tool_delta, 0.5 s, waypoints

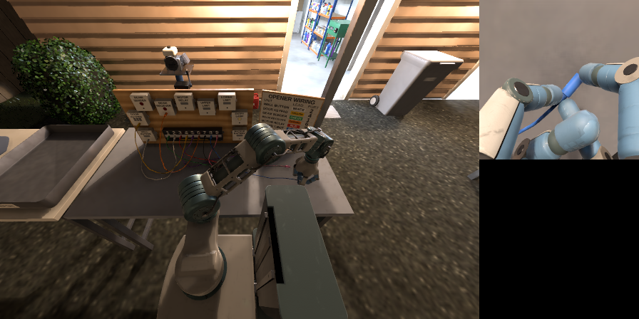R 308 679 471, -3 100 0, -24 0 -97, 1, tips 0 -8 156, 42 0 158, 0 12 156, 24 0 99. Base. Head -90 48. Camera 727, 0 74 67, 100 0 0

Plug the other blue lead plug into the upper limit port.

R500500497500500500499t500506497i491500500m500494497r500500500 B500500500 E500500
